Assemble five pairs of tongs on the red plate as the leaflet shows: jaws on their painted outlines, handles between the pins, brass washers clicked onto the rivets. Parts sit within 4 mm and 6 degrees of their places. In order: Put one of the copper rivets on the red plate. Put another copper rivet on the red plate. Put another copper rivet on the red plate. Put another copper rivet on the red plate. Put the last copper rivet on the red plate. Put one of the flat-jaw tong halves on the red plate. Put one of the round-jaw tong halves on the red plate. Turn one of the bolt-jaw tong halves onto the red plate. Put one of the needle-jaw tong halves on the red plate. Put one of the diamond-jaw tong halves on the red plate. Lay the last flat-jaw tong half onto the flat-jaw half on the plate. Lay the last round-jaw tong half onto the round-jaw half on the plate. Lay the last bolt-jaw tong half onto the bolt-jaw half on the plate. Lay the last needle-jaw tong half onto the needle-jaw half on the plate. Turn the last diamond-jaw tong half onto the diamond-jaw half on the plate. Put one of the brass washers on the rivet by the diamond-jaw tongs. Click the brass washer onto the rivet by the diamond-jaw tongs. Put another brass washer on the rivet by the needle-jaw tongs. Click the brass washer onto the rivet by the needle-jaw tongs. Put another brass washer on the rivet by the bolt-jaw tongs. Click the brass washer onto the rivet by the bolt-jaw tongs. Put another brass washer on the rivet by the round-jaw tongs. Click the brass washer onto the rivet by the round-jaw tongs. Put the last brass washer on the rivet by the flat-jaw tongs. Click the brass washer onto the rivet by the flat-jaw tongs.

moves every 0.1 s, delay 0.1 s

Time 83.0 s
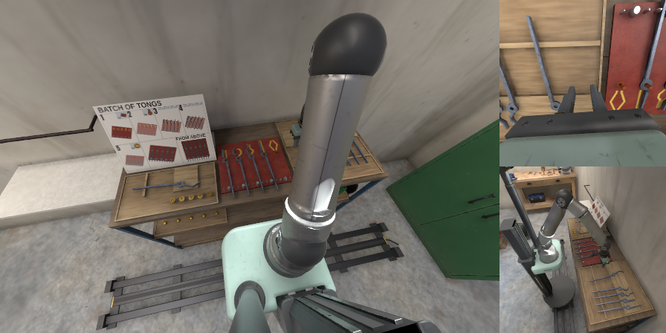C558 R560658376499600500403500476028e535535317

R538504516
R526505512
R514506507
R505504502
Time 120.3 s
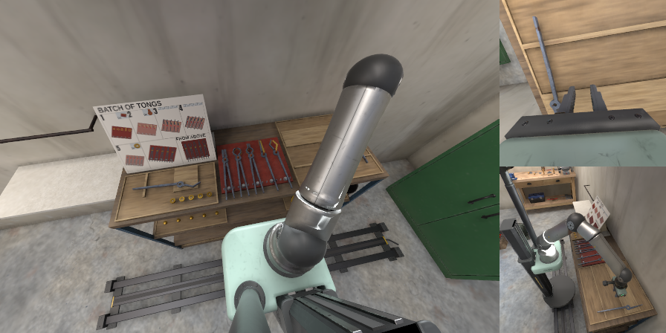C558 R618656389500600500401500488028e563555331

R536511510
R520512506
R508509503
R503504501
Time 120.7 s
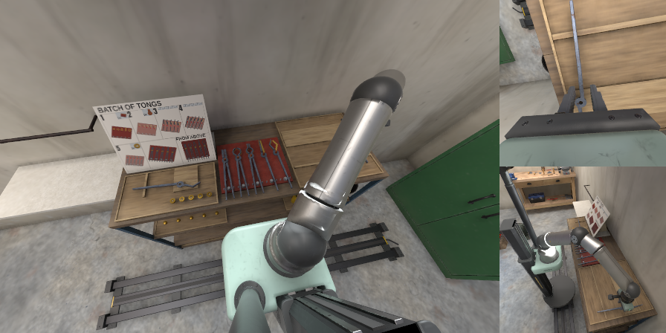C558 R634660394500600500401500488028e574567335

R501501500
hold
hold
R500506500
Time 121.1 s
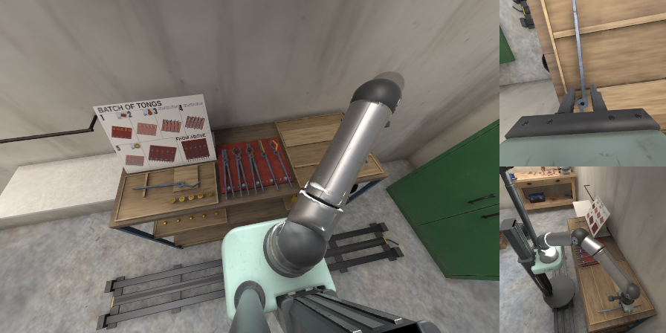C558 R634661394500600500401500488028e574568335

R500512500
R500514500
R500512500
R500509500
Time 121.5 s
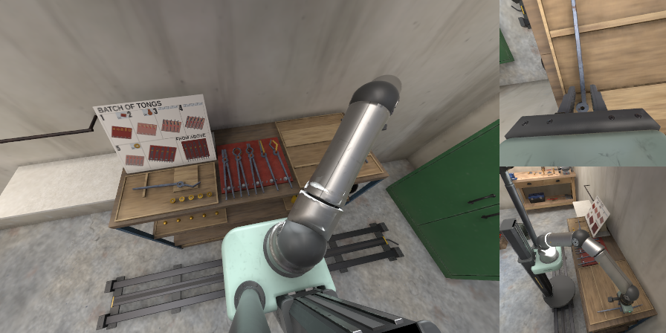C558 R634666394500600500401500488028e575570337

R500506500
hold
hold
R500500500500500500472
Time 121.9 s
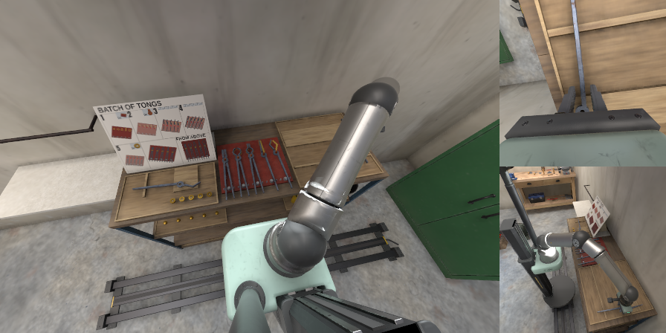C558 R634668394500600500401500488028e575571337

hold
hold
hold
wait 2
R500493500
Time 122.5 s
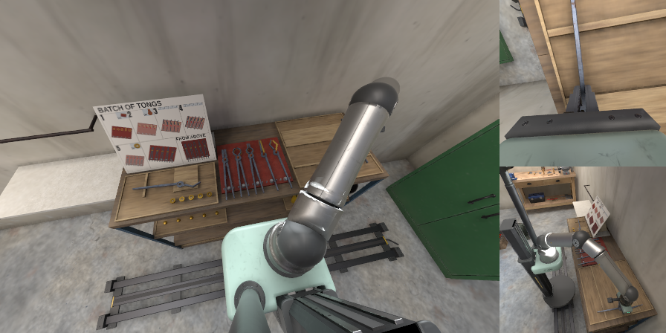C558 R634668394500600500401500488009e575571337

R498485499
R488475497
R477471493e478471493
R464478489
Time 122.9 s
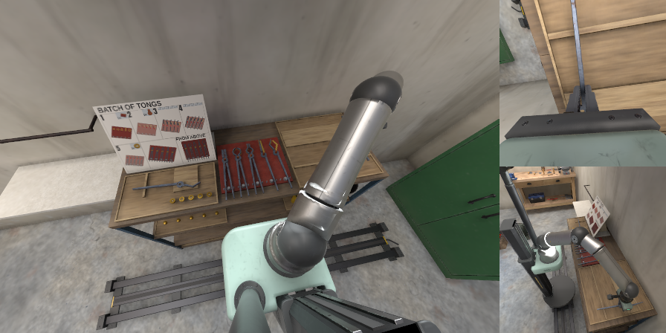C558 R631660393500600500401500488009e573566335

R454489486
R450495484
R450498484
R450499485
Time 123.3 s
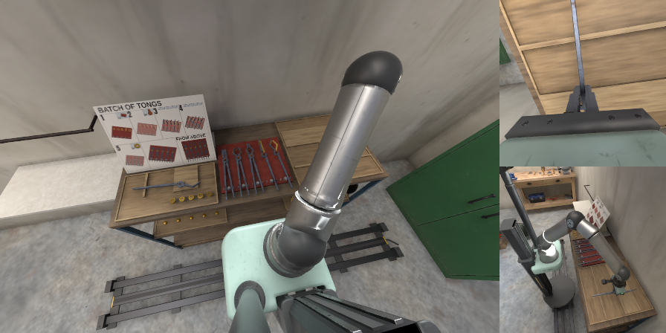C558 R608656386501600500401501488009e557549329

R450499485
R450499484
R450500484
R450499484
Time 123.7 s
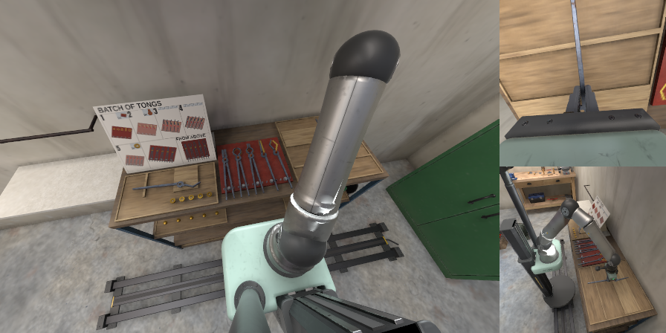C558 R588656380500600500401500488009e548542324

R450499484
R450499485
R450500485
R449500484
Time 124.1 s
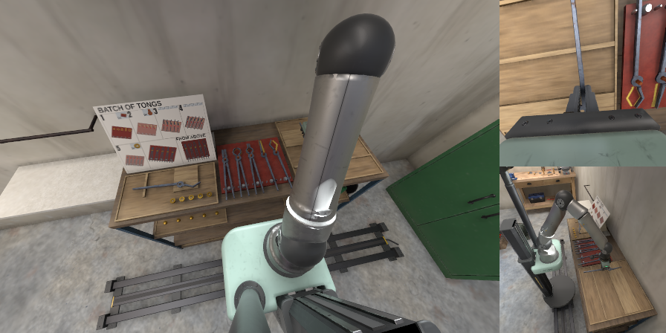C558 R566656373500600500401500488009e537535316

R450499484
R450499485
R450500485
R450500485
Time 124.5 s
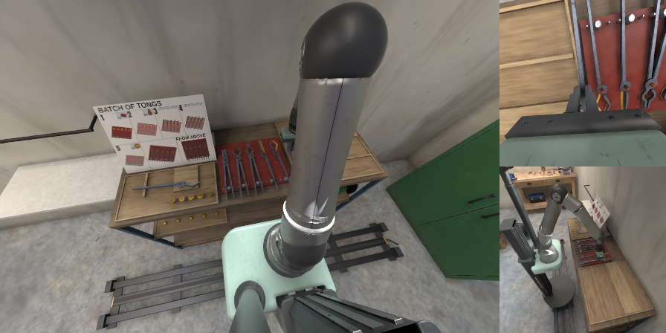C558 R543656366500600500401500488009e528530309

R451501485
R454506486
R460511488
R475514492
